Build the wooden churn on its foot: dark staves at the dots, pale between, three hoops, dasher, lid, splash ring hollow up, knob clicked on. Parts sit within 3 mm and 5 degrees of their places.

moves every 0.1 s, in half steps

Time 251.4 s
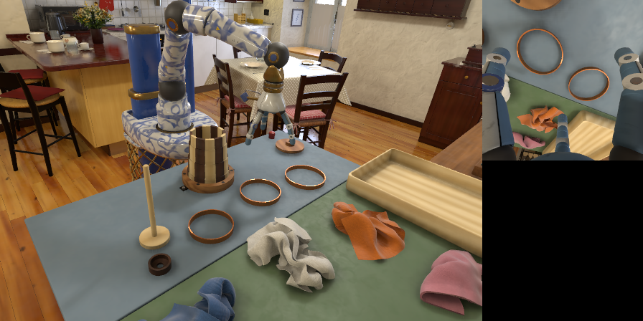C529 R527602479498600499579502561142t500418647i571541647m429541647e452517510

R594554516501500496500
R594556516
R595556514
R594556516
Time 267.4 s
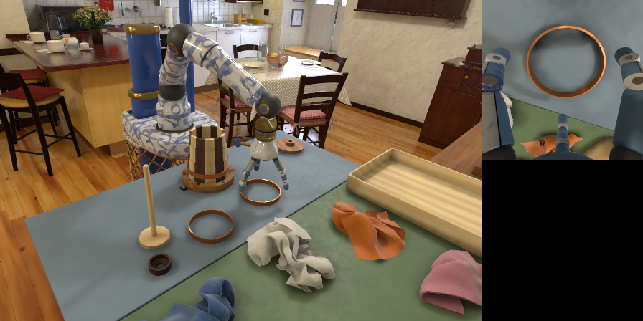C529 R520633460500600500579500561142t500418647i571541646m429541647e456532495

R500508500
hold
hold
R500520506
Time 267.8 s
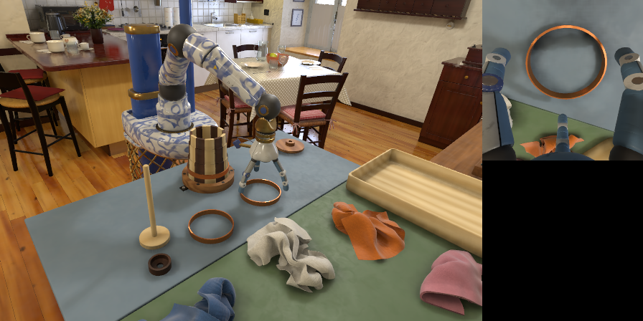C529 R520633460500600500579500561142t500418647i571541646m429541647e456532495

R500538511
R501542509
R500536504
R499522502
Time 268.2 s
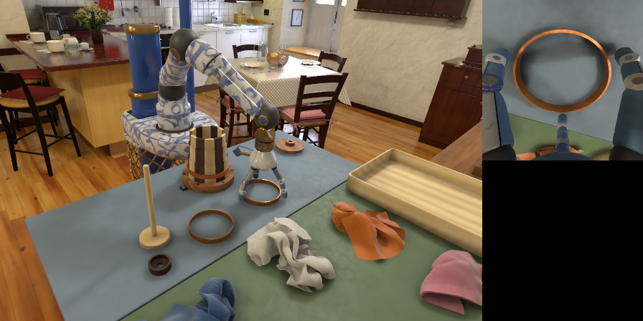C529 R520642462500600500579500561142t500418647i571541646m429541647e458535493

R498508499
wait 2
Rt500504500i496498500m503498500
hold
Rt500504500i496498500m503498500
Rt500505500i495497500m504497500
Rt500506500i494497500m505497500
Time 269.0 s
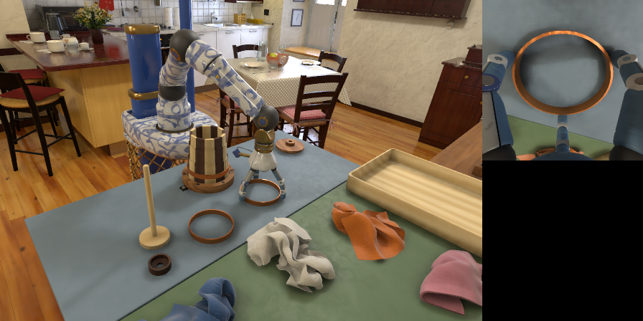C529 R520642462500600500579500561135t500424647i565537647m434538647e458535493

Rt500506500m505497500
Ri494497500m506497500
Rt500504499i492496500m507497500
Ri489494501m509496501
Rt500505499i487493501m512494501
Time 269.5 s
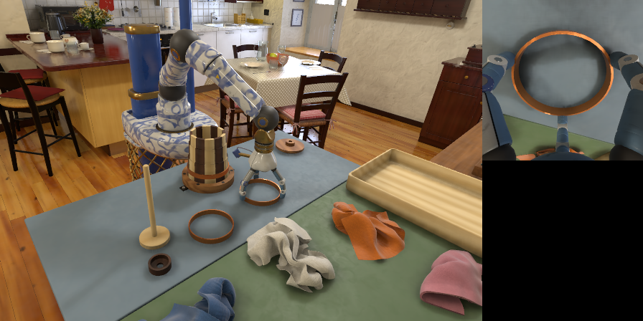C529 R520643462500600500579500561132t500426645i563536645m435537645e458536493

Rt500510500i485492503m515493502
Rt500515502i484492504m518492503
R500494500
R500476500
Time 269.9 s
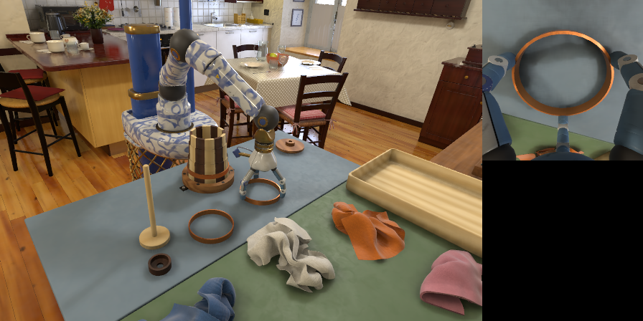C529 R520642462500600500579500561131t500427645i564537646m436538645e458535493

R499454502t500504504i496498502m504496503
R495430509t500505505i493497502m506493504
R491412518t500508505i491495502m509491505
R488404526t500511503i488493502m512489504
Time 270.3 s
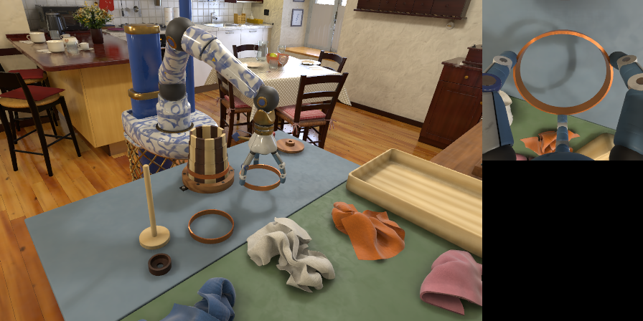C529 R519626464500600500579500561132t500426648i563537646m435537647e454528498

R488402527t500512501i486492502m516488503
R488404527t500506499i485490502m515490502
R486402527
R486402527e472464541
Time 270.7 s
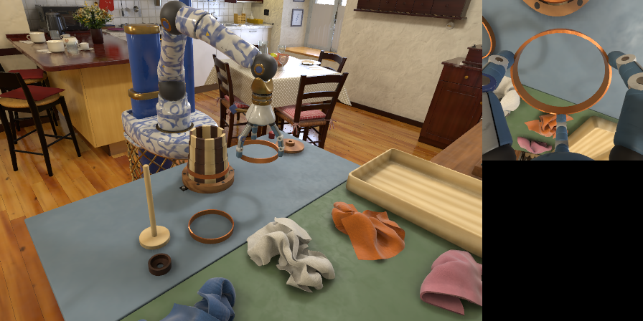C529 R516605470500600499579500561131t500424646i563535646m435534647e449518508

R481404527
R468414529
R452426531
R429452529
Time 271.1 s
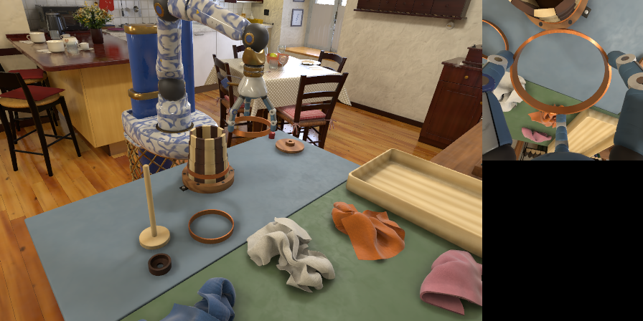C529 R508588476501600499579500561131t500424646i563534646m435534647e442510520

R412484525
R405510520502500501500
R404524517
R409528515
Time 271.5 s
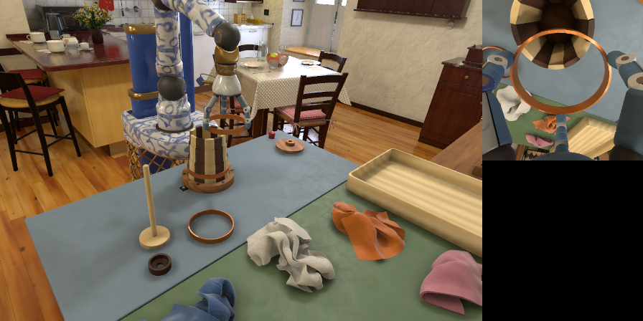C529 R487590480501600500579499561131t500424646i563534646m435534647e436503537

R416526513
R434520510502500501500
R455512507
R475506503
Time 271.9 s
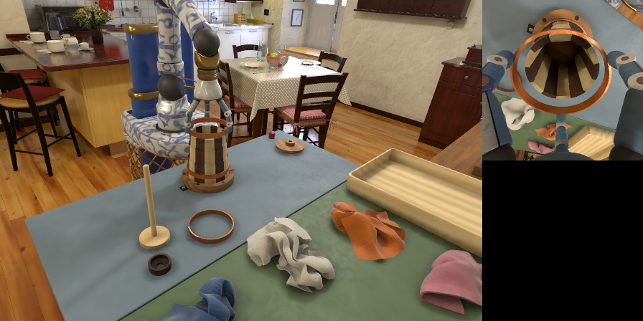C529 R475594482501600500579499561131t500424646i563534646m435534647e437501547

hold
hold
hold
R503508503
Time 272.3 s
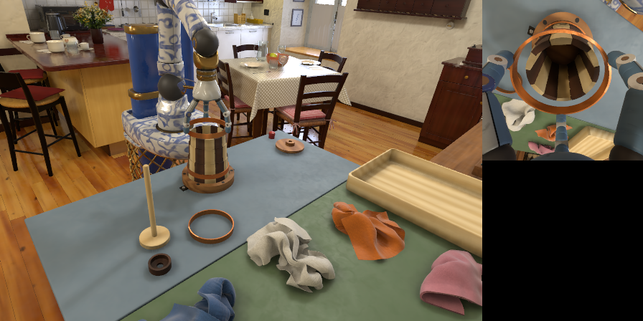C529 R475595482501600500579499561131t500424646i563534646m435534647e437501548

R503520503498500499500
R501532503
R500542500
R500546500
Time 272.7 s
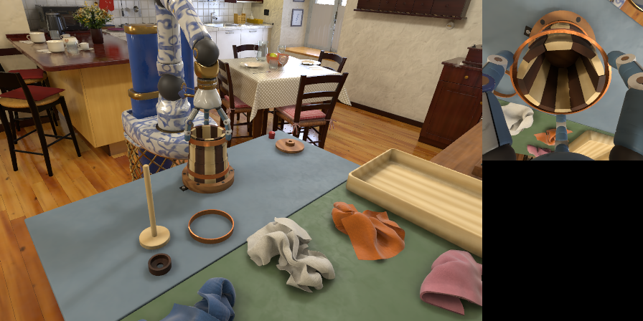C529 R475603482501600500579499561131t500424646i563534646m435534647e436502544

R502544501
R502534501
R500524500
R500512500
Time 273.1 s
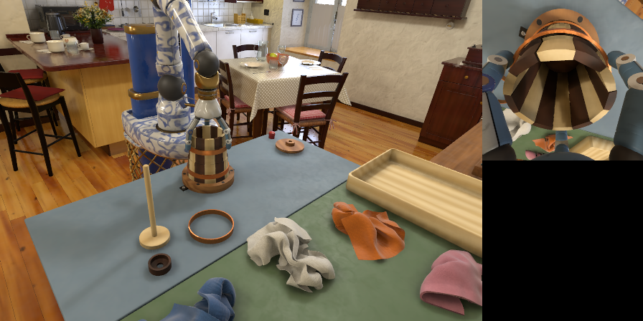C529 R475610483501600500579499561131t500424646i563534646m435534647e434502539

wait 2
Rt500504501i499501500m503501500
R500500500t500501500m501500500
Rt500499500i501500500m499500500
Rt500498500
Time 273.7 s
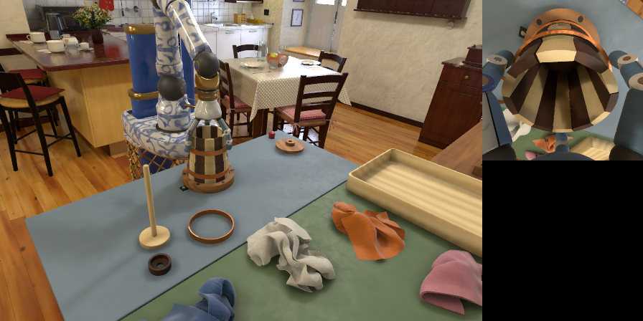C529 R475610482501600500579499561135t500423645i565536646m434535646e434503538

Rt500498500i501500501m499500501
Rt500496500i505503500m497503500
Ri506505500m496504500
Rt500498501m497504500
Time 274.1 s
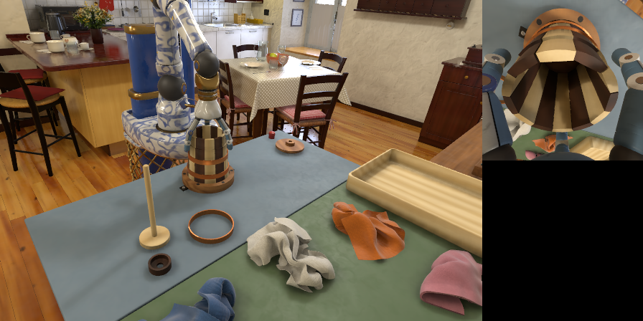C529 R475610482501600500579499561142t500419645i570539646m430538646e434503538

hold
hold
R500496500
R500484500m500501500
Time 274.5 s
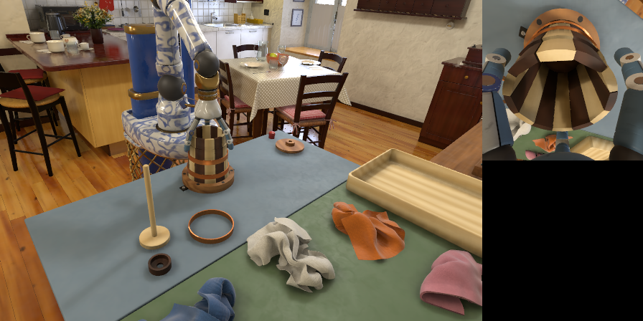C529 R475609482501600500579499561142t500419646i571540646m429540647e434503539

R500468500
R500454500
R500446500
R499454502
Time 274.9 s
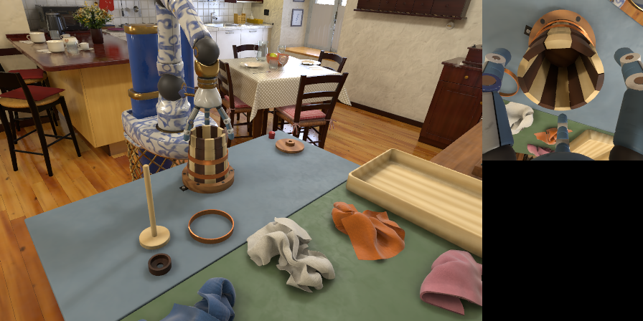C529 R475599482501600499579499561142t500419646i571540646m429541647e436501545

R499468502
R500484500
hold
hold
hold
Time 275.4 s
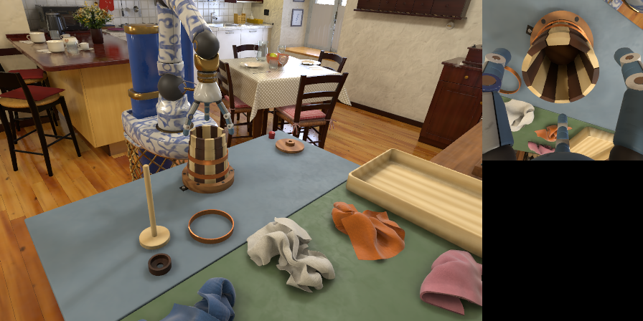C529 R475596483501600500579499561142t500419646i571540646m429541647e437501548

R508492479
R515482459
R524472436
R531466424e478520411
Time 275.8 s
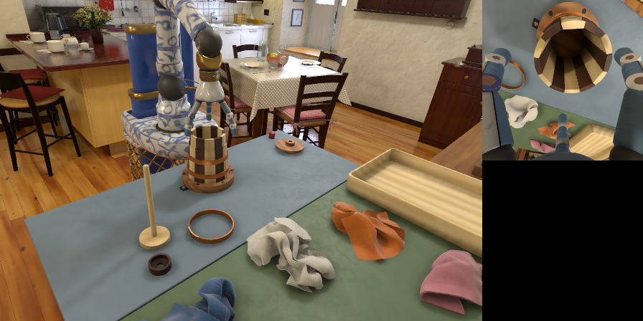C529 R478593475501600500579499561142t500419646i571540646m429541647e435503539

R532466416
R529470411
R526488407
R521508405
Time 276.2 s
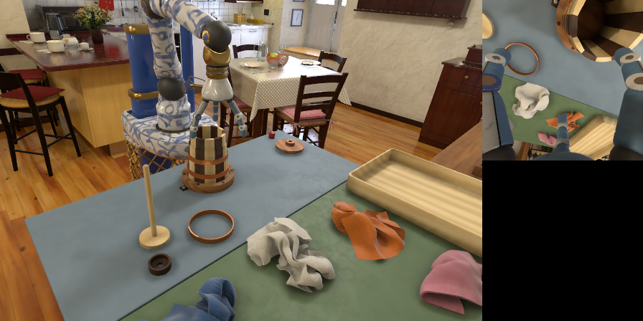C529 R485587456501600500579499561142t500419646i571540646m429541647e433510518

R510534410
R501554419497500501500
R491570426
R487576433
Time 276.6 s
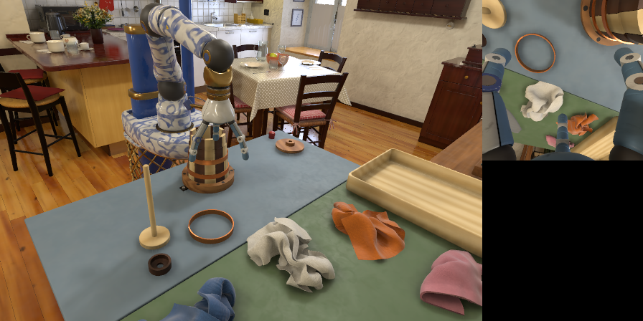C529 R486598438500600500579500561142t500419646i571540646m429541647e435521501

R485580437
R487580437
R487580437
R487580437
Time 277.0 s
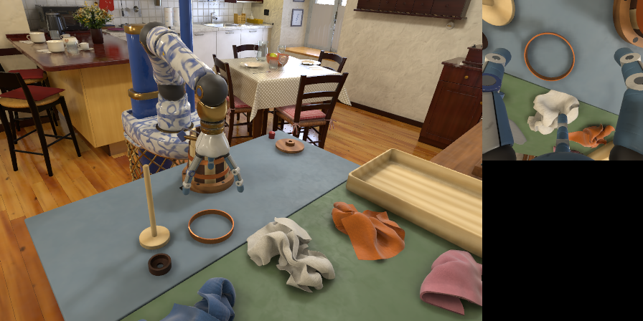C529 R483615425500600500579500561142t500419646i571540646m429541647e437533490

R489580449
R492578465
R496564482
R498544493
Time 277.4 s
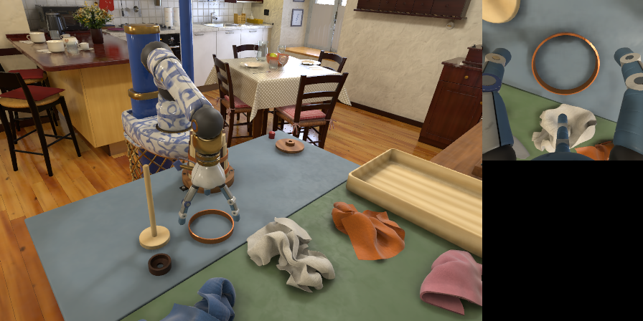C529 R482631417500600500579500561142t500419646i571540646m429541647e439544482

R498522499
hold
hold
R500500500
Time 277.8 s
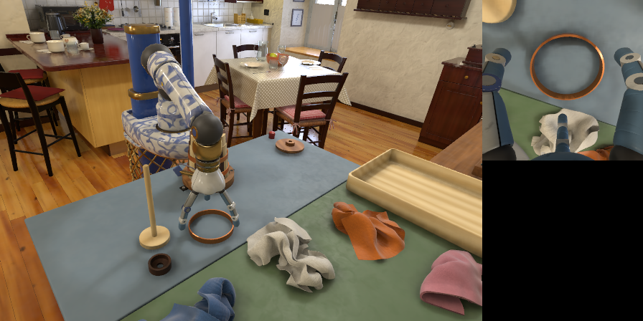C529 R481634416500600499579500561142t500419646i571540646m429541647e439545482

R502504501
R505518504e498510495
R509534510e499514491
R508540507
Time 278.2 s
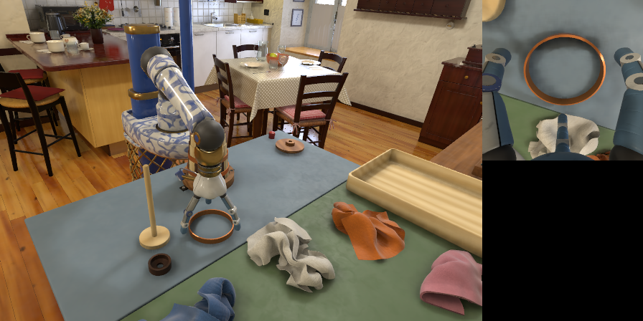C529 R483639418500600500579500561142t500419646i571540646m429541647e439547481

R505536504500500500500
R502522501
hold
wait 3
Rt500504500i494497501m504498500
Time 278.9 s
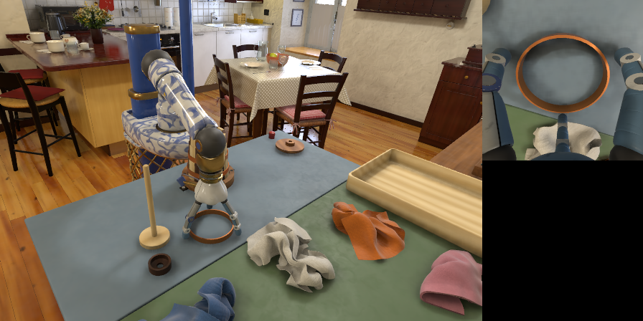C529 R483643418500600500579500561142t500419646i571540646m429541647e439549480

hold
Rt500504500i494497501m504498500
Rt500505500i494497500m505497500
Rt500505500i494497500m506496500
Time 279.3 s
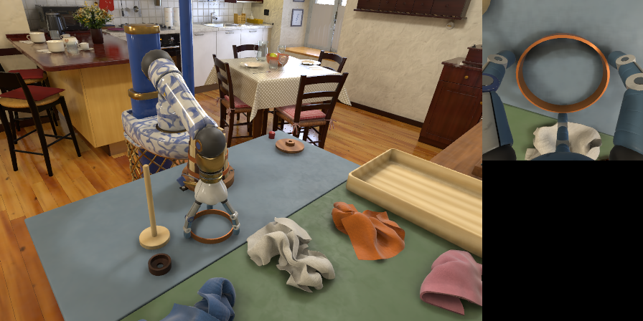C529 R483643418500600500579500561131t500425647i562536647m436537647e439549480

Rt500506500i494497500m506496500
Rt500506500i495498500m505497500
Rt500505500i494497499m506497500
Rt500507500i494497499m508496500
Rt500508500i493496499m509496500
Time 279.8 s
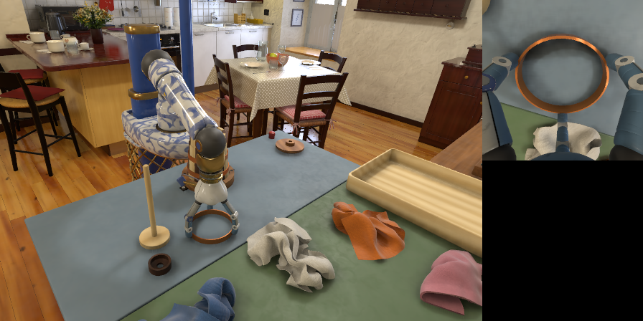C529 R483643418500600500579500561123t500430646i560535646m439535646e439549480

Rt500510500i492495500m511495500
Rt500512500i490494502m513493501
R500494500t500515501i488493504m514491502
R499476502
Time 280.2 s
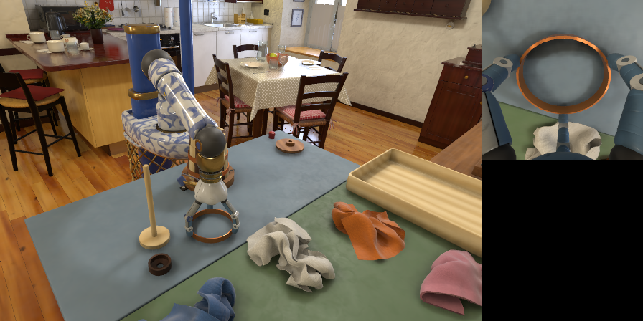C529 R483642418500600500579500561122t500432645i560535645m441536645e439549480

R499452504
R492430521
R484414537
R478408547
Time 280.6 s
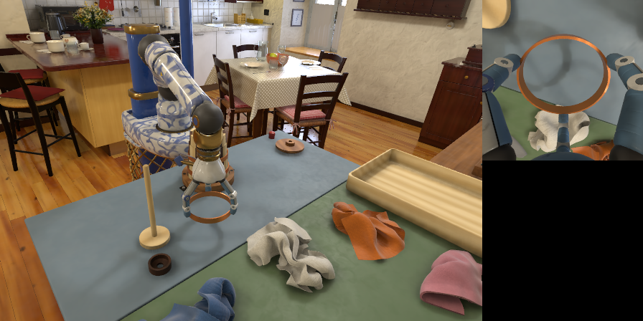C529 R481626423500600499579500561122t500432646i560536647m440536645e436539485

R477408551502500501500
R478410554
R477408555
R478410554
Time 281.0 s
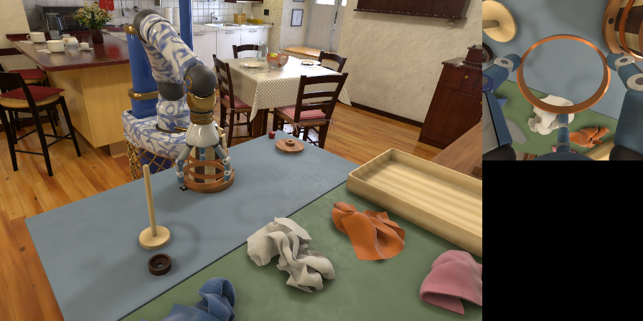C529 R476607434500600499579500561122t500432646i560536647m440536645e431524498

R478410554
R478414558e482452566
R479422567
R487442581
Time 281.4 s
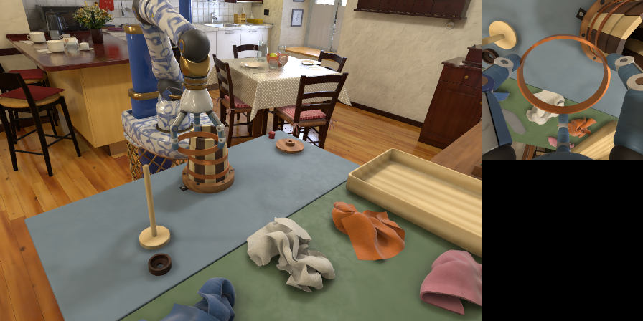C529 R471590447500600499579500561122t500432646i560536647m440536645e428512513

R497464593
R508494599
R511516600
R515528597
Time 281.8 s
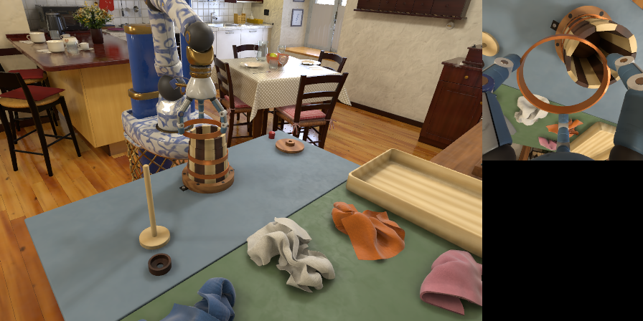C529 R472589468500600499579500561122t500432646i560536647m440536645e431504534

R516530589
R513526569503500499500
R510518548
R503508525
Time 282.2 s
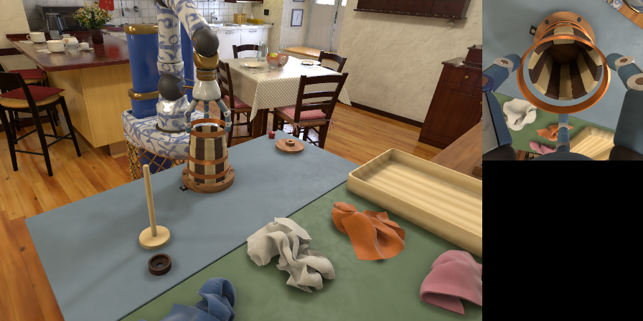C529 R475594482501600500579500561122t500432646i560536647m440536645e436501547

hold
hold
hold
hold
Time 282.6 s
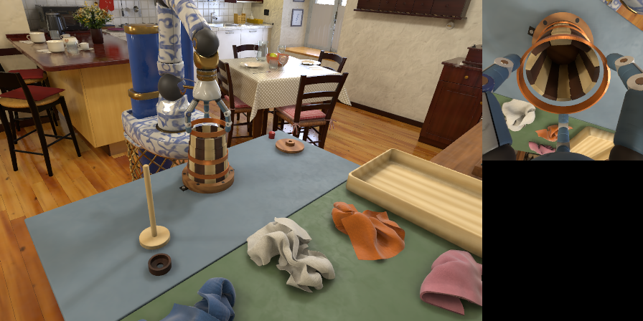C529 R475594482501600500579500561122t500432646i560536647m440536645e437501548

R501502498501500503500
R501506496
R501508498
R500508500
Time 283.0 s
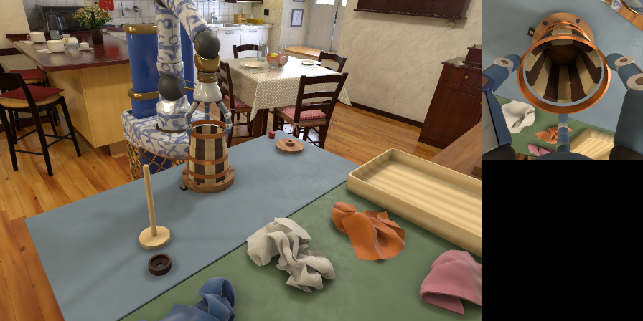C529 R475596482499600501579500561122t500432646i560536647m440536645e436501546

R500510500
R498510499
R498510499
R500510500
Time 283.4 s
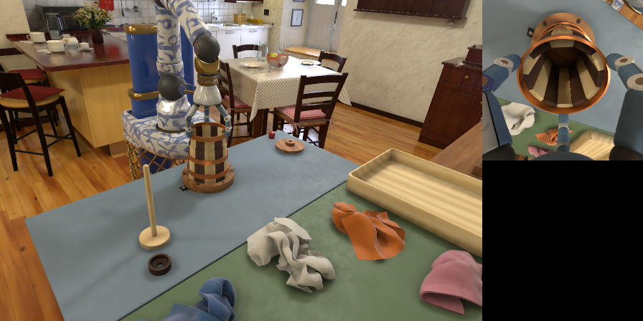C529 R475598482499600501579500561122t500432646i560536647m440536645e435502544

R500510500
R500510500
R500510500
R500510500
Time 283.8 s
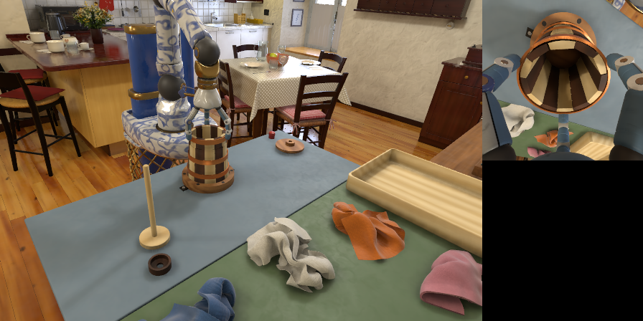C529 R475601481499600501579500561122t500432646i560536647m440536645e435502542

R500510500
R500510500
R500510500
R500510500
